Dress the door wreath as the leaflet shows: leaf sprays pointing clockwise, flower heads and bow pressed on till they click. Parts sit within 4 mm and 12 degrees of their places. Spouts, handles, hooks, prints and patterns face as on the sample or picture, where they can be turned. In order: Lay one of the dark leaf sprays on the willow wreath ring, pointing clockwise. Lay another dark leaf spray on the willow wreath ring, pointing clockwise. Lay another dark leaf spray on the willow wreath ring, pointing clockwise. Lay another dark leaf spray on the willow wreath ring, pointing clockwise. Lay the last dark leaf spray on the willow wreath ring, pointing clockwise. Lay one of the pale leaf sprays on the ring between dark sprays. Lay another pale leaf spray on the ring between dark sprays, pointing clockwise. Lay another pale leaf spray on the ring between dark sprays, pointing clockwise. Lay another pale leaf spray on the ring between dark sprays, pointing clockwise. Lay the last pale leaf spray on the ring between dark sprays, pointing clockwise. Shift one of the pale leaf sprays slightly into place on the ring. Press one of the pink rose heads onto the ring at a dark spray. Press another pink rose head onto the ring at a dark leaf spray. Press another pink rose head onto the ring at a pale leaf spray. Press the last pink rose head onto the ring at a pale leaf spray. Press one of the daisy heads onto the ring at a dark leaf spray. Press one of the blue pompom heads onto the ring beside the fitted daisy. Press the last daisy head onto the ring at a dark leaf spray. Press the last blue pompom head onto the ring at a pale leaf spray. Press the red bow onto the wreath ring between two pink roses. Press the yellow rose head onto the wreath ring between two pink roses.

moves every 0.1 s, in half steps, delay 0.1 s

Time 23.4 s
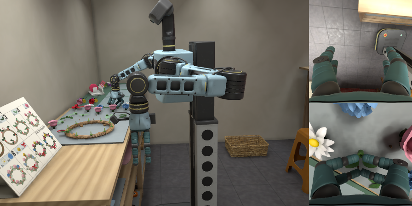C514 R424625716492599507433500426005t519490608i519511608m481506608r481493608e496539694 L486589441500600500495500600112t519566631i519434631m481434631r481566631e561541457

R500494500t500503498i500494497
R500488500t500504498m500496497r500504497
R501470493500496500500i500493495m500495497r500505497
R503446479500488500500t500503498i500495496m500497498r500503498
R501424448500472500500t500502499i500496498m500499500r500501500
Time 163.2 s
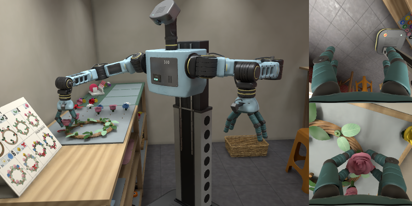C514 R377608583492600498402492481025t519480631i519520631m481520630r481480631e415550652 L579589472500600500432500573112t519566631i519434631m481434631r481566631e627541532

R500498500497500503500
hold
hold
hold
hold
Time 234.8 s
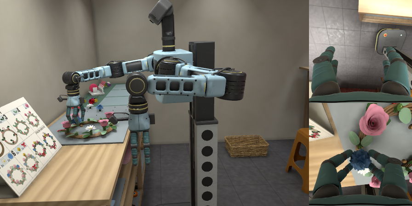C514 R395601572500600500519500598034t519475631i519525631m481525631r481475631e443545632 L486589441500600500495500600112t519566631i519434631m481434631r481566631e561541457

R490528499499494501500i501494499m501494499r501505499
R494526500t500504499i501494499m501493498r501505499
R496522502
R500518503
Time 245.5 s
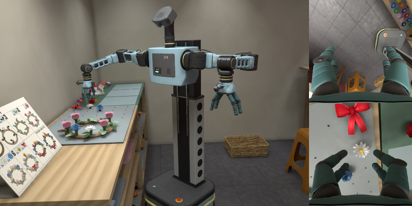C514 R375605720498600500522501597058t519463631i519537631m481537631r481463631e440534759 L582588547500600500432500573112t519566631i519434631m481434631r481566631e629541607

R501502499
R501508501
R501512501
R501512501
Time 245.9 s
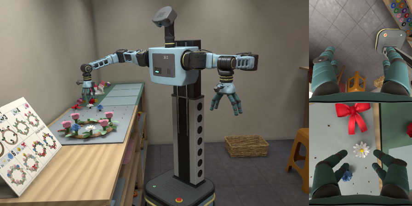C514 R375606720498600500522500597058t519463631i519537631m481537631r481463631e439534759 L582588547500600500432500573112t519566631i519434631m481434631r481566631e629541607

R500508500
R500506500
hold
hold
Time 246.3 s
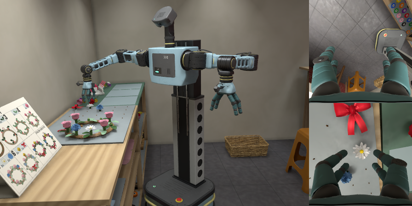C514 R375607720498600500522501597058t519463631i519537631m481537631r481463631e439534759 L582588547500600500432500573112t519566631i519434631m481434631r481566631e629541607

R503500500
hold
hold
hold
R500512503497498500500
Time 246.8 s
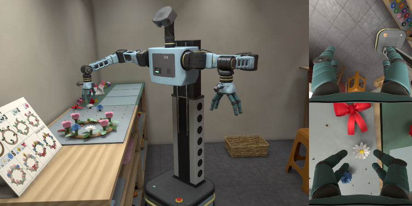C514 R375608720498600500522501597058t519463631i519537631m481537631r481463631e439534759 L582588547500600500432500573112t519566631i519434631m481434631r481566631e629541607

R497524506493496502500
R497540506
R497546506496496502500
R500544503
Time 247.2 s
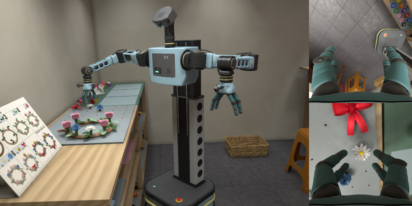C514 R375611720498600497521503598058t519463631i519537631m481537631r481463631e439534759 L582588547500600500432500573112t519566631i519434631m481434631r481566631e629541607

R500536500
R501524501
R500516500t500506501i500495501m500494500r500506500
R501510501t500510501m500489500r500511500
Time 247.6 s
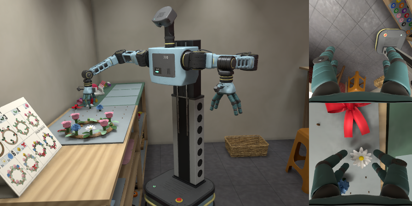C514 R374618721497600497520504598058t519463631i519537631m481537631r481463631e438535758 L582588547500600500432500573112t519566631i519434631m481434631r481566631e629541607

Rt500505500i500495500m500490500
Rt500506500i500495500m500495500r500505500
Rt500501500i500495500m500497500r500503500
Rt500503499i500498499m500497499r500504499
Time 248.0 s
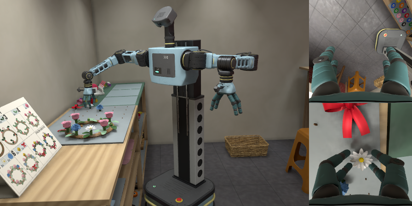C514 R374619721497600497520504598046t519470631i519532631m481529631r481471632e437535757 L582588547500600500432500573112t519566631i519434631m481434631r481566631e629541607

Rt500503499i500496499m500494499r500507498
Rt500504499i500496499m500493499
Rr500506499
hold
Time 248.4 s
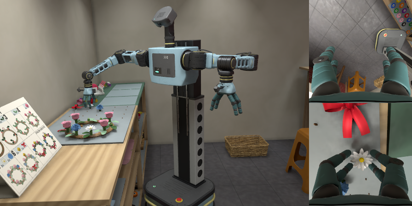C514 R374619721497600497520504598041t519472631i519529631m481528631r481473631e437535757 L582588547500600500432500573112t519566631i519434631m481434631r481566631e629541607

hold
R500500500
hold
hold
R501494501
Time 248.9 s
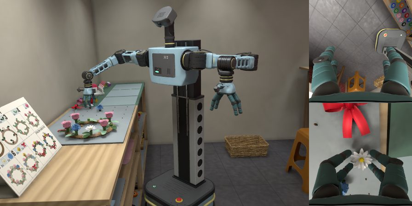C514 R374619721497600497520504598040t519473631i519528631m481527631r481474631e437535757 L582588547500600500432500573112t519566631i519434631m481434631r481566631e629541607

R501484499499500501500
R507460490
R516436474
R531418444m500496499r500503500
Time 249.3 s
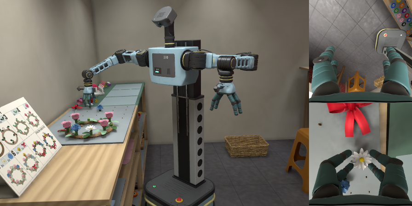C514 R375615720497600496520504598039t519473631i519528631m481526631r481475631e438535758 L582588547500600500432500573112t519566631i519434631m481434631r481566631e629541607

R545414411i500498500m500497499
R561430380t500501500i500499500r500502500
R571452360m500498499
R576474348i500501500r500501499
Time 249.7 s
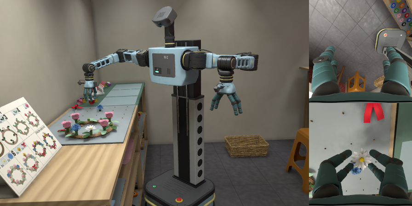C514 R382603705496600496520504598039t519473631i519528631m481526631r481475631e439533759 L582588547500600500432500573112t519566631i519434631m481434631r481566631e629541607

R579488343
R580496341m500498500
R582498342i500498500m500496500r500503500
R582500342i500497500e428528406
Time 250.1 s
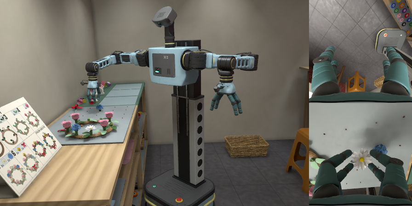C514 R395601680496600497520504598039t519473631i519529631m481527631r481475631e431536752 L582588547500600500432500573112t519566631i519434631m481434631r481566631e629541607

R582500342t500502500m500495499
R580498344m500496499
R578498350499500499500t500501500i500499500m500497499r500502499
R570498364i500501500m500498500
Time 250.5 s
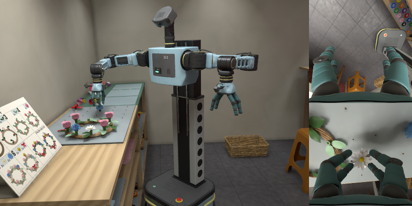C514 R408601654497600497520504598038t519473631i519528631m481526631r481475631e420541734 L582589547500600500432500573112t519566631i519434631m481434631r481566631e629541607

R560498385t500500499m500499500r500501500
R542498420
R527498452
R513500479t500501500i500498499m500497499r500502499
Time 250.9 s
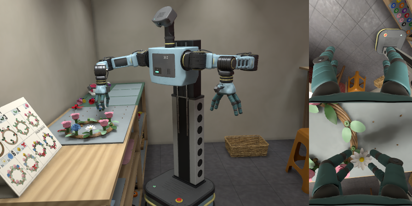C514 R417601636497600497520504598040t519473630i519529631m481526631r481475631e414545715 L582589547500600500432500573112t519566631i519434631m481434631r481566631e629541607

Ri500497499m500495499r500503499
Rt500503500i500496499r500504499
Ri500497500m500495499
R501500501
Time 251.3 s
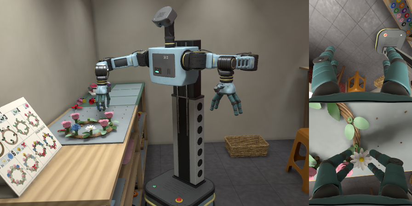C514 R418601634497600496520504598038t519474631i519528630m481526631r481475631e414545712 L582589547500600500432500573112t519566631i519434631m481434631r481566631e629541607

Rt500502500i500498500m500496499
Rt500501500i500499500m500497499r500502500
hold
R500500503t499500500m500498500r500501500
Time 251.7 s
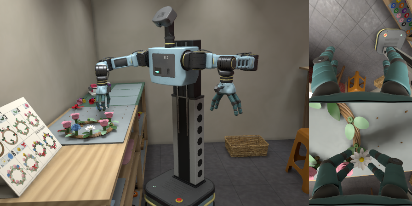C514 R418601634497600496520504598038t519474631i519528631m481526631r481475631e414545712 L582589547500600500432500573112t519566631i519434631m481434631r481566631e629541607

Ri501500500
Rm500499500r500501500
Ri500501500
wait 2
R500500503
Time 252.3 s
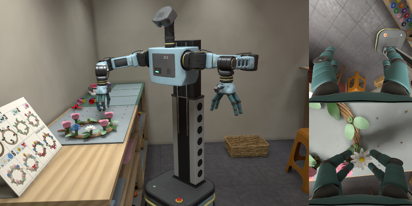C514 R418601634497600496520504598039t518473631i519529631m481526631r481475631e414545712 L582589547500600500432500573112t519566631i519434631m481434631r481566631e629541607

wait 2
R490506496
R481516488500498500500
R473524479
R472530478
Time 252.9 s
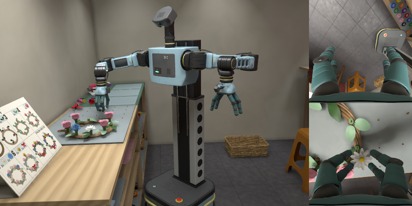C514 R416602633497600496519504598039t518473631i519529631m481526631r481475631e414546712 L582589547500600500432500573112t519566631i519434631m481434631r481566631e629541607

R479526484
R490520493t500501500i500499500
R497512500i500498500m500496499r500502500
R500510503t500502500i500497500m500494499r500503500
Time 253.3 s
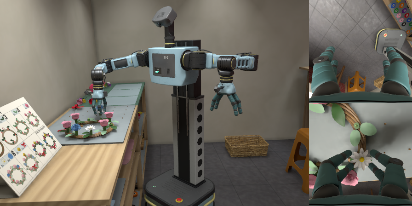C514 R413607630498600497519504598040t518473631i519529631m481527631r481475631e414547709 L582589547500600500432500573112t519566631i519434631m481434631r481566631e629541607

R500510503r500503499
R501512501m500495499
R501510501i500499499m500496499r500502499
R501510501t500502500r500501500
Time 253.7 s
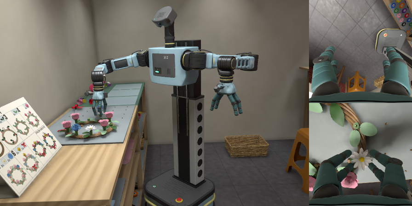C514 R413608630497600496519504598039t518473631i519528631m481527631r481475631e414548709 L582589547500600500432500573112t519566631i519434631m481434631r481566631e629541607

Ri500500499m500497500
R500504503m500497499
R500502503i500499500m500496499
hold
hold
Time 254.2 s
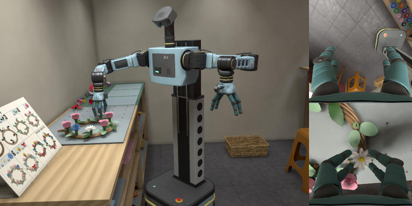C514 R413610630497600496519504598040t518473631i519529630m481527631r481475631e414549708 L582589547500600500432500573112t519566631i519434631m481434631r481566631e629541607

hold
Rt500501500i500499500m500498500r500501500
R500498503t500501500i500501500m500501500r500501500
Rt500498500i500502500m500502500r500498500
R500496503t500495500i500505500m500504500r500495500
Rt500493500i500507500m500506500r500490500
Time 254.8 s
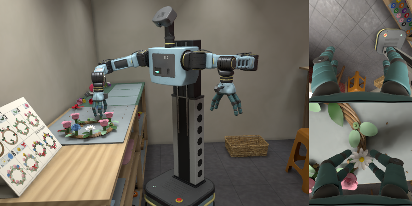C514 R413610630497600496519504598041t519472632i519529631m481528631r481475631e414549709 L582589547500600500432500573112t519566631i519434631m481434631r481566631e629541607

R500494503i500504501r500492500
R500488503t500497500
R500480503m500501500r500498500
R500472503
